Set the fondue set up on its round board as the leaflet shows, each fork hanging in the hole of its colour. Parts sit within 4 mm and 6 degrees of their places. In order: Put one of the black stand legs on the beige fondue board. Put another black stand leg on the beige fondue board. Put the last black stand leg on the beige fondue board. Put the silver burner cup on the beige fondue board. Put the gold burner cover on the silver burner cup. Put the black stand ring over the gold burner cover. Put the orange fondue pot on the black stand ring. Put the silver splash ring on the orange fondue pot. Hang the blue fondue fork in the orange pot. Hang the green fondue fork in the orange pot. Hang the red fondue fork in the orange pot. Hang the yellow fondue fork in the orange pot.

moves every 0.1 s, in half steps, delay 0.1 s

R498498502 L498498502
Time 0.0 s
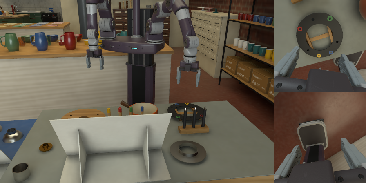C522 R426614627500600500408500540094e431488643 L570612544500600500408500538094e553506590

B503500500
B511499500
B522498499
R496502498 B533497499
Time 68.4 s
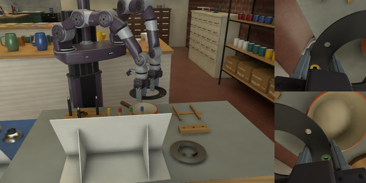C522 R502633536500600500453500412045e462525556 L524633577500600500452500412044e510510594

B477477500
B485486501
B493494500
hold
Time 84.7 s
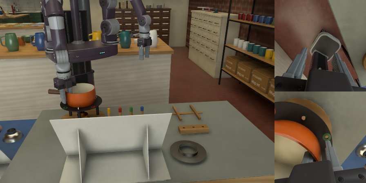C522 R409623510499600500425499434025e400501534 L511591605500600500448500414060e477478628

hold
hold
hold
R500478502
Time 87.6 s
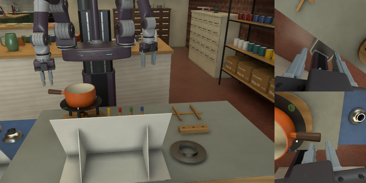C522 R381604524500600501403500476025e385488560 L516591562500600500415501448060e496478598

B513531416
B513530416
B513530417
B512529419
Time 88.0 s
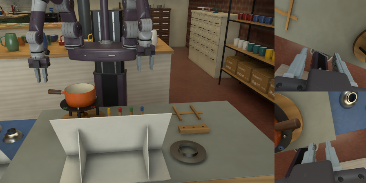C522 R370604536500600501400500501025e383488571 L510591539500600500404500471060e499478579

B511528422
B511527426
B510526430
B509524435
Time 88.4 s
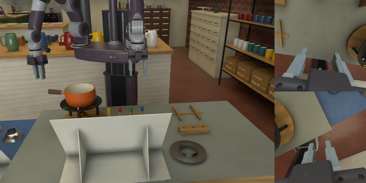C522 R362604550500600501403500524025e383488580 L499591521500600500400500494060e498478562

B509521441
B508519448
B506517455
B505514462
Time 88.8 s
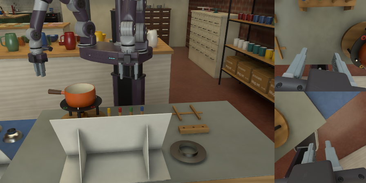C522 R359604560500600501408500539025e385488587 L490591509500600500400500510060e495478549

B504511469
B503508478
B502505486
hold
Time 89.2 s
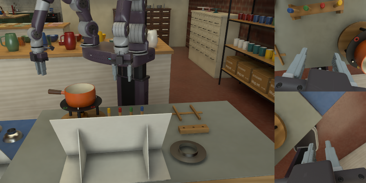C522 R358604567500600501413500549025e387488591 L482591502500600500402500521060e492478542

hold
hold
hold
hold
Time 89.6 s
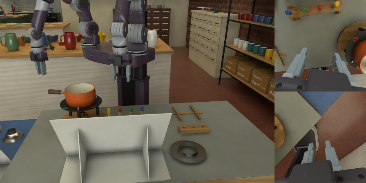C522 R358604568500600501413500550025e387488591 L481591502500600500402500522060e492478541

hold
L524508488500502500534
L550518471500504500500
L571526457500504500500
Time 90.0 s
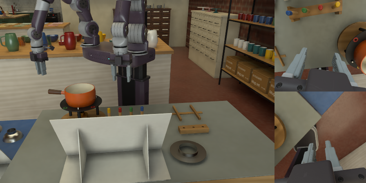C522 R358604568500600501413500550025e387488591 L483592501500600500403500523075e492478540

L585532447500506500500
L591536445498506500500
L593536445498506500500
L593534445498506498500
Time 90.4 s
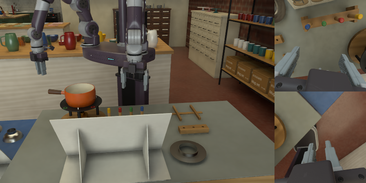C522 R358604568500600501413500550025e387488591 L499598490499600501404499526094e499484529

L593534443498508498500
L591538443498508498500
L589542445498506498500
L585550447498506498500
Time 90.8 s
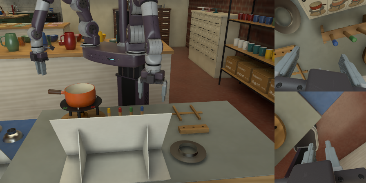C522 R358604568500600501413500550025e387488591 L519606478499600501405499531094e510493518

L583558449498506498500
L577566453498506498500
L573572457498504498500
L571576457498504498500
